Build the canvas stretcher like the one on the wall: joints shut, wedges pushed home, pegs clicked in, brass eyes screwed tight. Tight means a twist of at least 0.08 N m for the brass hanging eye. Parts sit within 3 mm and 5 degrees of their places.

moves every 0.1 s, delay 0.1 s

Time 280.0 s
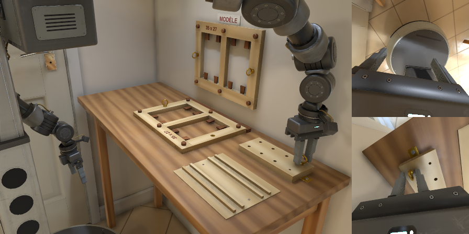C524 R585610423500600500405500469025e543501400 L396684510518598495562485423110e342573485

R500500500
hold
hold
hold
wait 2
R500490500
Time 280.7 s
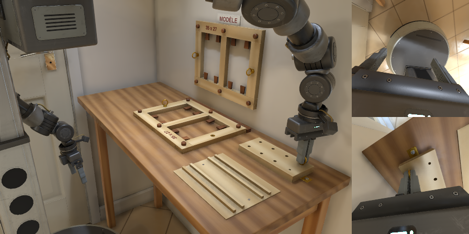C524 R585610423500600500405500469004e543501400 L396684510518598495562485423110e342573485

R498480502500499500500
R487475511501492500500
R472479521500484500500
R456485533500476500500
R448491539500471500500
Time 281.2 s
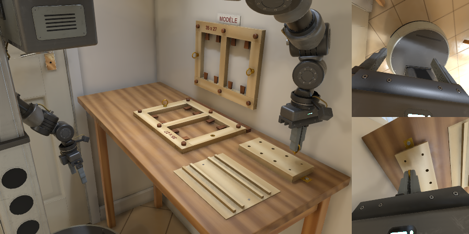C524 R577601430500600500412500452004e543494395 L396684510518598495562485423110e342573485

R444495543500467500500
R443497543500464500500
R443499543500462501500
R444501542500460501500e505497535
R447503540500460501500
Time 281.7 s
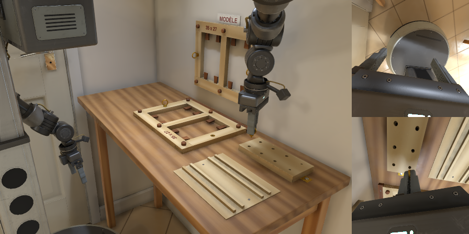C524 R550600451500600500455500411004e544491404 L396684510518598495562485423110e342573485

R451503537500461500500
R458503532500466500500
R466503525500473500500
R477503518500481501500
R485502512500488501500
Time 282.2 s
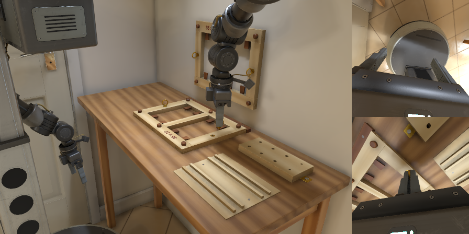C524 R531601465501600500506500400004e545492421 L396684510518598495562485423110e341573485

R493501506500494501500
R497500502
hold
hold
R500506500
R500512500
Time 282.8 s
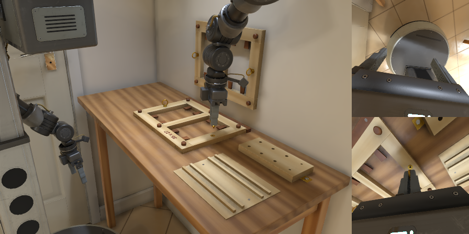C524 R529602467500600500511500401004e545493423 L396684510518598495562485423110e341573485

R500516500
R500514500
R500511500
R500508500501500499500e499502504
R500505500
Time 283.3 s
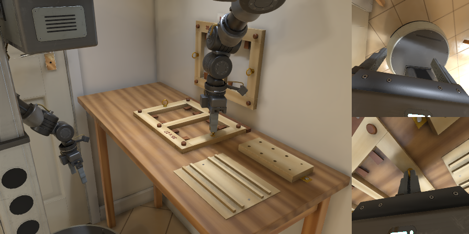C524 R529608467500600500511500401004e544497424 L396684510518598495562485423110e341573485

R500503499500504500500
R500502500500524501500
R501501500500547501500
R501501500500563501500
R501501500500566500500e499510495
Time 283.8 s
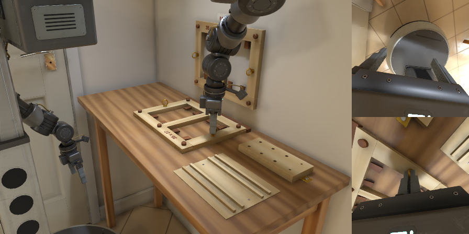C524 R529609467500600500462500407004e544499422 L396684510518598495562485423110e342573485

R500501500500567500500
R500501500500567500500
R500501500501567500500
R500501500501567500500e499509492
R500501499501567500500
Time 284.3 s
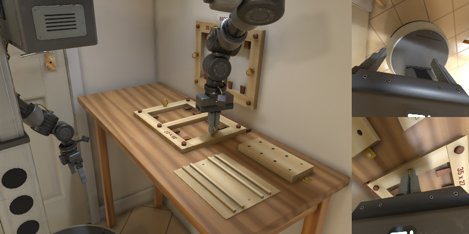C524 R529609467500600500400500491004e543504419 L396684510518598495562485423110e342573485

R500501500500567500500
R500501500500568500500
R500501500501567500500
R500501500501567500500e498509493
R500501500501566499500
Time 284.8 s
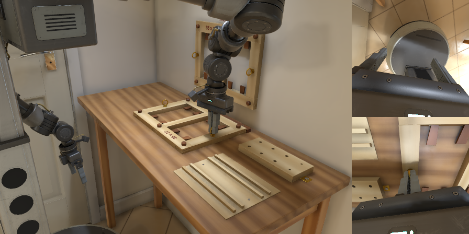C524 R529609467499600500447500585004e543508416 L396684510518598495562485423110e342573485

R499502500500567499500
R499502500500567500500
R499502500500567500500e498509496
R499502500501566500500
R500502500500567500500
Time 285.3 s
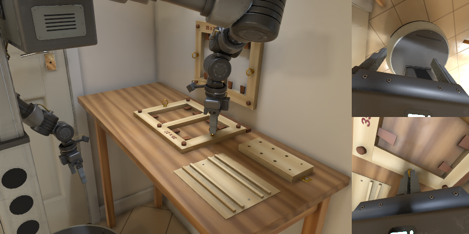C524 R529609467500600500551500586004e542512414 L396684510518598495562485423110e342573485

R500502501500567500500
R500502501500567500500e497509498
R500502501500567500500
R500502501500566500500
R500502500500567500500e499502500
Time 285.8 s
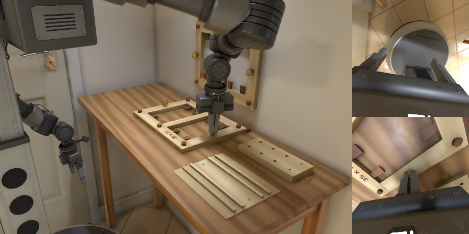C524 R529609467500600500600500494004e540517412 L396684510518598495562485423110e342573485

R500502500500567500500e501498501
R500502500500567500500
R501502500500566500500
R501502500500562500500
R501502500500543500500e498504499
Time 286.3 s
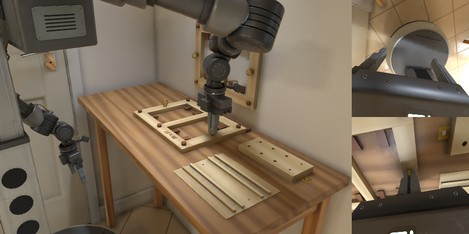C524 R529609467500600500542500409004e540518412 L396684510518598495562485423110e342573485

R501502500500520500500
hold
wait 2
R501501500500500500533
R501500500500496500500
R501500500500476500500
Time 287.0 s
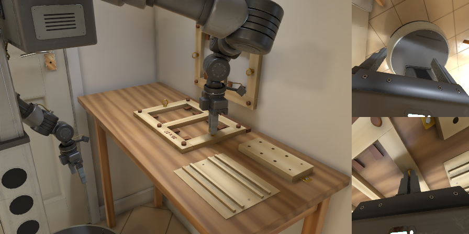C524 R529609467500600500527500404008e540518412 L396684510518598495562485423110e342573485

R501500500500453500500
R500499500500438500500
R500499500500434500500e503491505
R500500500500433500500
R500500500500433500500
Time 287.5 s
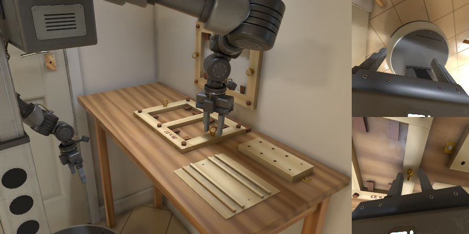C524 R529609467500600500593500464037e541515413 L396684510518598495562485423110e342573485

R499500500500433500500e503490505
R500499500500434500500
R500500500500435500500
R500500500500434500500
R500500500500433500500
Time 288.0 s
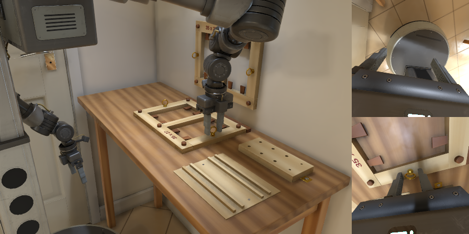C524 R529609467500600500575500566037e542511415 L396684510518598495562485423110e342573485

R500500500500433499500e502491506
R500500500500434499500
R499500500500434500500
R500499500500434500500e502490506
R500500500500434500500
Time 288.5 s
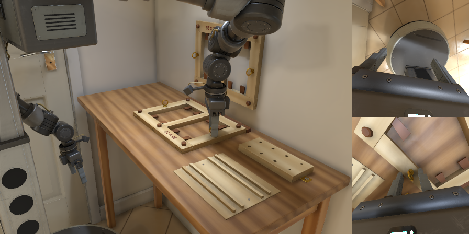C524 R529609467500600500475500597037e543507417 L396684510518598495562485423110e342573485

R500500500500434500500
R500500500500433500500
R500499500500434500500e502488506
R500500500500434500500
R500500500500434500500
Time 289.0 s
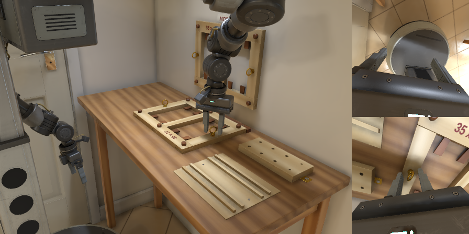C524 R529609467500600500402500522037e544502420 L396684510518598495562485423110e342573485

R500500500500434500500
R500499500500434500500
R500500500500434500500e500497503
R500500500500434500500
R500500500500434500500
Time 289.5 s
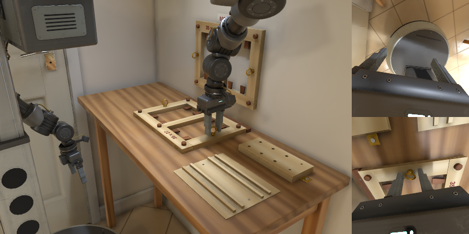C524 R529609467500600500436500424037e544500422 L396684510518598495562485423110e342573485

R500500500500434500500
R499500501500438500500
R499500500500458500500
R500499500500482500463
hold
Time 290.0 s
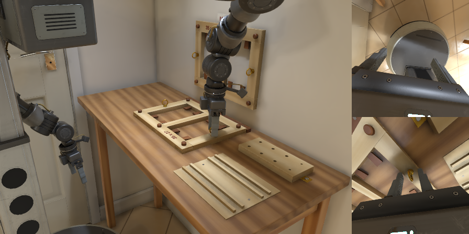C524 R529609467500600500511500401037e544497425 L396684510518598495562485423110e342573485

R500500499500500500500
hold
hold
R500500500
R500500500500504500500
